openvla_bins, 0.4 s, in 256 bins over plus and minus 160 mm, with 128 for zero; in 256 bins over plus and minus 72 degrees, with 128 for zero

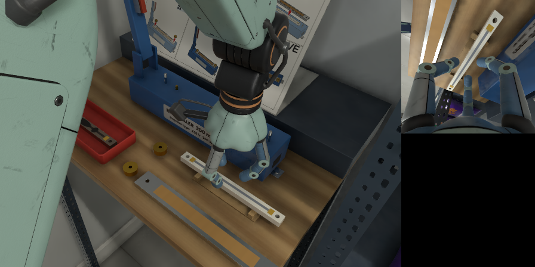R 47 65 602, -6 73 68, 65 -49 59, 39, tips 0 -28 147, 24 14 146, -24 14 146. Base. Camera 517, 4 -72 -70

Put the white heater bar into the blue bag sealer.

132 130 126 128 128 128 70 128 128 128 128 128 128 128 128 128 128 128 128
